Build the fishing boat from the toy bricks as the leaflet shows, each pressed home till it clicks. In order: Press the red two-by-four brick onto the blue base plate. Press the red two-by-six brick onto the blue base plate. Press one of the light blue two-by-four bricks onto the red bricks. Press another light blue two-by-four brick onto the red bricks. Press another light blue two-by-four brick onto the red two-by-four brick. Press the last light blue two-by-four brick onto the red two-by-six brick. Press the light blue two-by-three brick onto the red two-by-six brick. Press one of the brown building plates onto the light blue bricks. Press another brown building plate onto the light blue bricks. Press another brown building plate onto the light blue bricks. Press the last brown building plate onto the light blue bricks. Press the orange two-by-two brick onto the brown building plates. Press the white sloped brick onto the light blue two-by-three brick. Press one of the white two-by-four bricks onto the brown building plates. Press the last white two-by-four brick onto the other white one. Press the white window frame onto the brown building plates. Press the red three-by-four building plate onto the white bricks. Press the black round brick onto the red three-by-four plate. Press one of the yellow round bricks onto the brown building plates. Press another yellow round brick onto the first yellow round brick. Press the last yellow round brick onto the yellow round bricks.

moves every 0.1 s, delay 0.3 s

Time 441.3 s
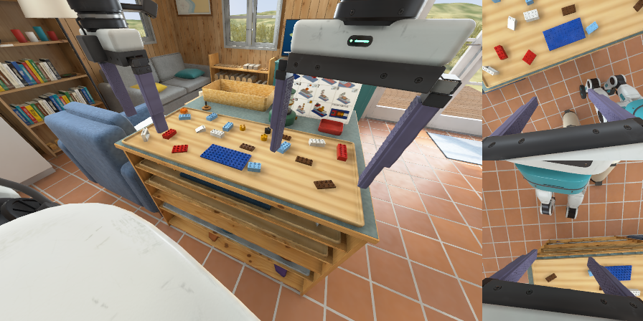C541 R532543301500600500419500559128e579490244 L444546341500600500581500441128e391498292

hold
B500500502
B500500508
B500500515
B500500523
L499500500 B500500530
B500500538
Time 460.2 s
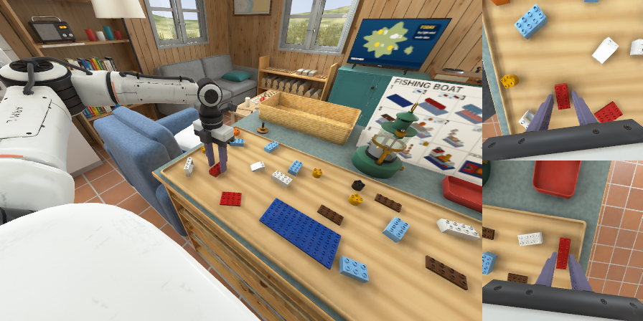C541 R661593283500600500580500440030e618520221 L481602360500600500582500443046e414524329

L500500500500500500469
hold
hold
hold
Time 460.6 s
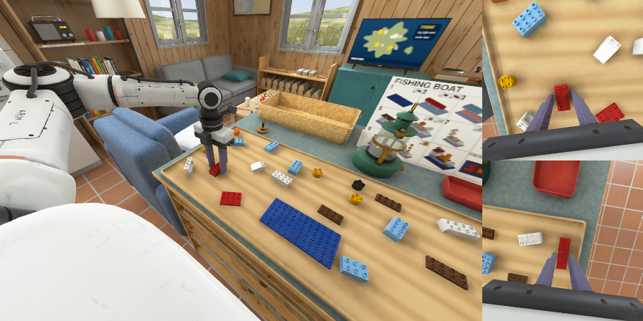C541 R661592283500600500580500440030e618520221 L481603360500600500582500443046e413525329

hold
hold
hold
hold
L501493498
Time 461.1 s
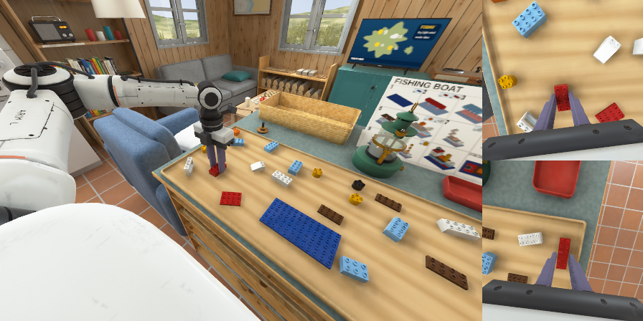C541 R661592283500600500580500440030e618520221 L481603360500600500582500443030e413525329

L504487496500501500500
L511486490500507500500
L519489484500513500500
L524492479500516500500
L526495476500518500500
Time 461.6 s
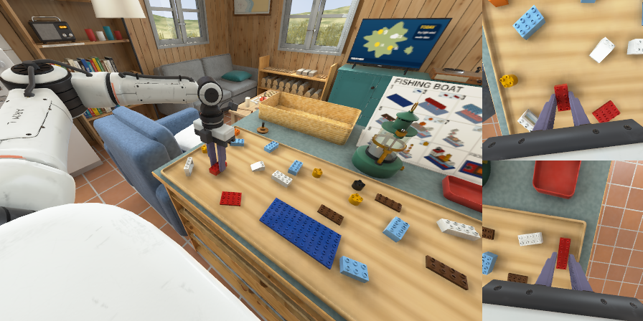C541 R661592283500600500580500440030e618520221 L482600359500600500581500442030e413525329

L527497475500519500500e521491507
L528498475499519500500e522490507
L528498475499518499500e523491506
L527498474500518499500
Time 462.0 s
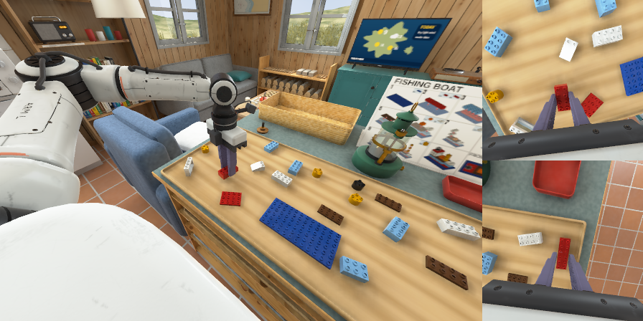C541 R661592283500600500580500440030e618520221 L493597349500600501563501423030e419522331

L527498475500519500500
L528498475499519500500
L528499475499518499500
L528499475500518499500e529492502
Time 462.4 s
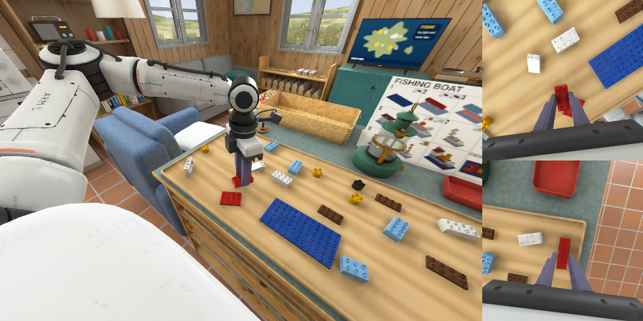C541 R661592283500600500580500440030e618520221 L505596338500600501539501408030e430518334

L528498475500519500500
L528498475500519500500
L527499475500518499500
L527498475499518499500
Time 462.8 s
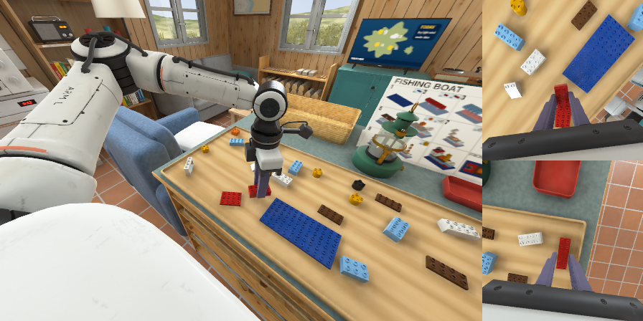C541 R661592283500600500580500440030e618520221 L518595327499600500511501401030e443515336

L528498475499519500500
L528499475500519500500e532497495
L528499475500518499500e533496492
L527499475500518499500
